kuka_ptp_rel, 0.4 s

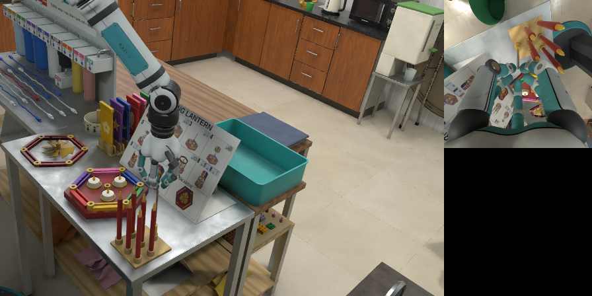R joints 51 50 90 0 41 -153, 432 -457 1016, 0 0 -100, -20 98 0, 22, tips 0 -19 147, 18 -6 146, 11 15 147, -11 15 146, -18 -6 146. Torso joints 883. Base. Camera -258 -1159 1715, 70 51 -50, 65 -75 14

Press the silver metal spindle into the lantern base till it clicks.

PTP_REL {A1 -0.06, A2 1.06, A3 -0.45, A4 -0.03, A5 -0.50, A6 -0.41}
